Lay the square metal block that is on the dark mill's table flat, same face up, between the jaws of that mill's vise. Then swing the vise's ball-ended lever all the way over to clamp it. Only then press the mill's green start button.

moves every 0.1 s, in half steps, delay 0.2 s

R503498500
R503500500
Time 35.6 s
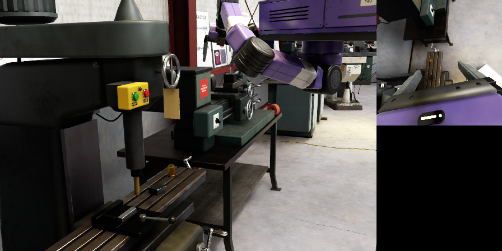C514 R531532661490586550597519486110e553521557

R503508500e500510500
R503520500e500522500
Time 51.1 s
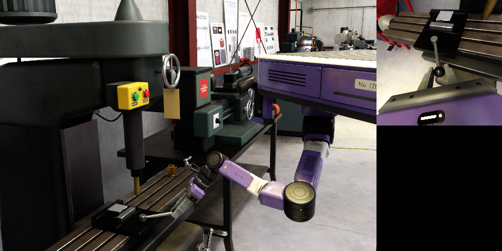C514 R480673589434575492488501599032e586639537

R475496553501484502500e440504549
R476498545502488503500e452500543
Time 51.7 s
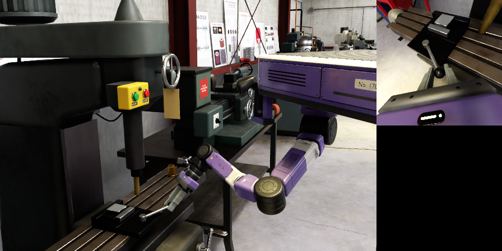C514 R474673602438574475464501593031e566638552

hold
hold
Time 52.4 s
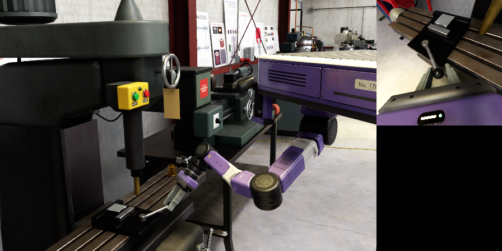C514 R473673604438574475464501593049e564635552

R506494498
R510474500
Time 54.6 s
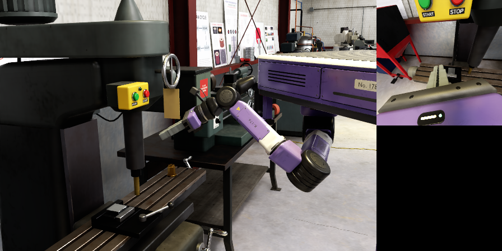C514 R473586567413547515513492599003e591607525

R488392484499516528500
R475412493498514524500
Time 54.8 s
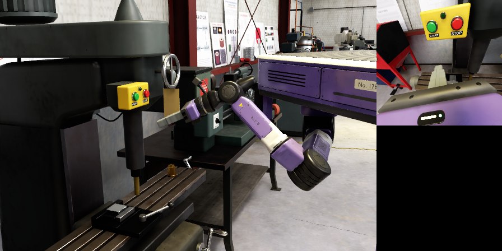C514 R472574564410538521520494598000e591606524

R458436506499510518500
R450464517
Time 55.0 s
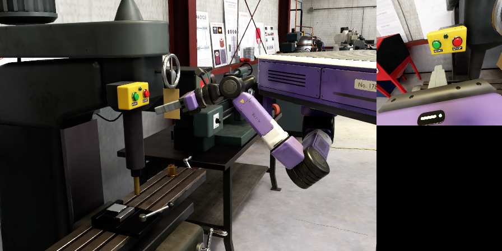C514 R471562562408528526527497596000e589604525

R451488524
R458498521
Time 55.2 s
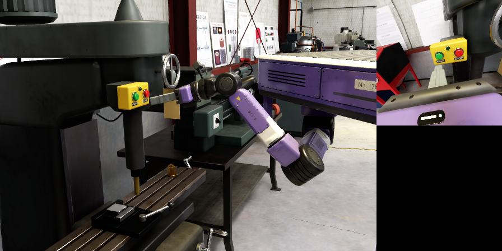C514 R466555562407522530531500595000e585602527

R466498518
R472496516
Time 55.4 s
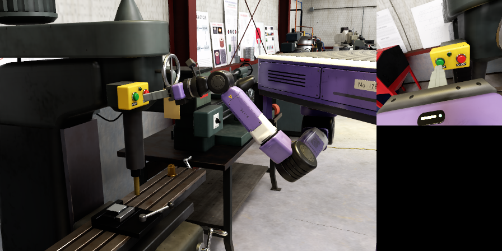C514 R460554565407521531531500595000e580600529

R476498515
R483496510501500502500
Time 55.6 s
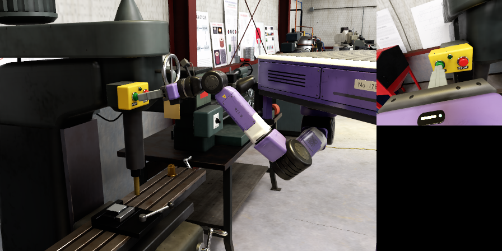C514 R456553567407521531531500595000e577599531

R487496509
R506498501
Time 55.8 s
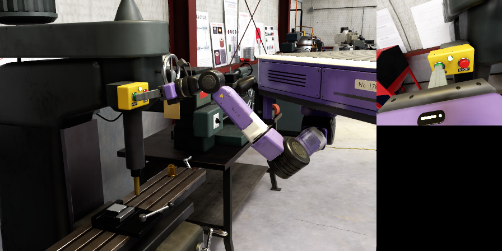C514 R455554567407521530531500595000e576599531

R532498489e530506483
R561498475
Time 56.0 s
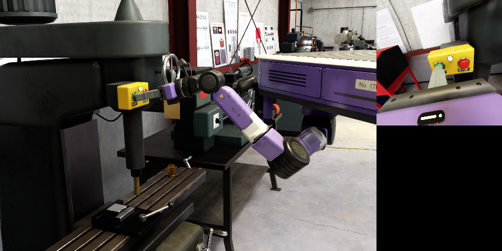C514 R454554567407521530531500595000e576599531

R584498463500500500540
R590510461500500500540
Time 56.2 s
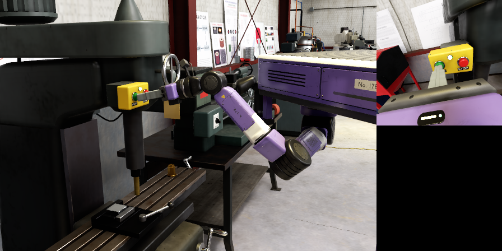C514 R457554566407520531531500595000e579600530

R586518464500500500540
R569520472500502500540
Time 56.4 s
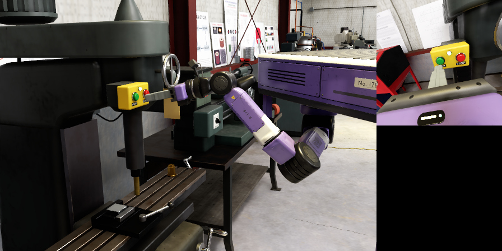C514 R466554562407520530531500595000e586602526

R549516479500502500540
R526508491500500500540
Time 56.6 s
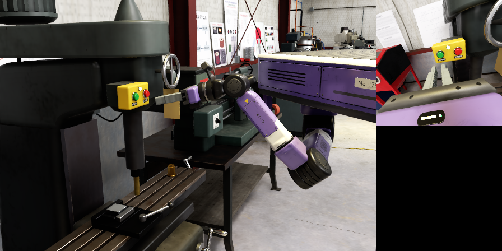C514 R475556558407520530531500595025e593606524

R509502498499500498540
R503498500499500498526
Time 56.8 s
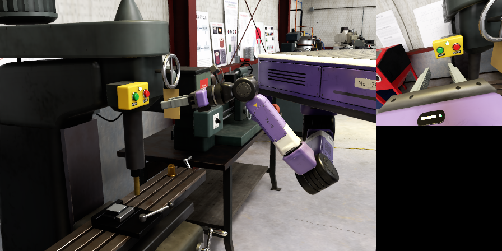C514 R481558555407520531531500595064e597610523

hold
hold
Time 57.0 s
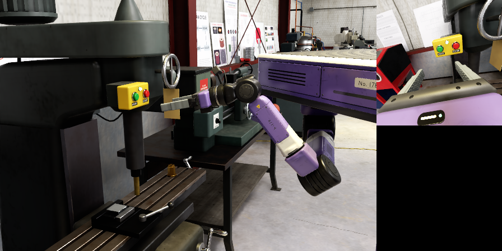C514 R481559555407520530531500595104e598610522

hold
hold
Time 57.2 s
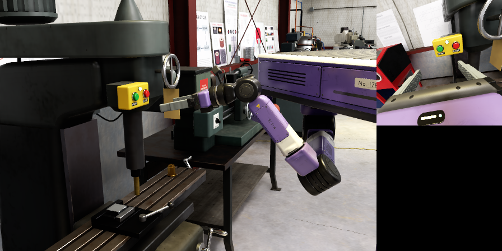C514 R481558555407520530531500595110e598610522

hold
hold
